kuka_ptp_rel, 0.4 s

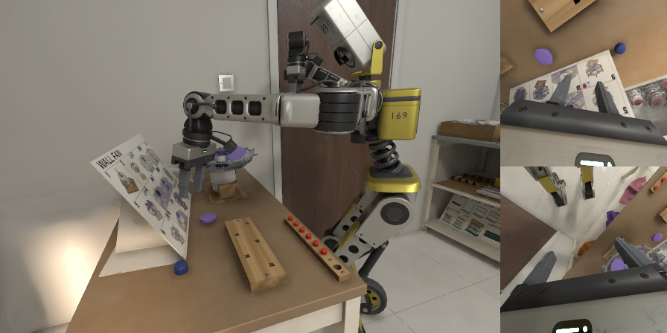R joints 119 5 -75 98 -58 102 -80, 275 48 343, 0 0 -100, 0 100 0, 110. L joints 92 85 -88 85 85 -81 -1, 432 550 154, 23 8 -97, 1 100 8, 46. Torso joints 379. Base. Camera 54 1016 371, 39 -88 -28, -92 -39 -6

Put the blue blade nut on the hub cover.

R: PTP_REL {A1 -0.37, A2 0.11, A3 -0.29, A4 0.57, A5 -0.33, A6 -0.43, A7 0.17}
L: PTP_REL {A1 -3.67, A2 -5.81, A3 -1.82, A4 -26.75, A5 5.74, A6 -2.19, A7 -31.88}
SET_torso({t1 3.9})
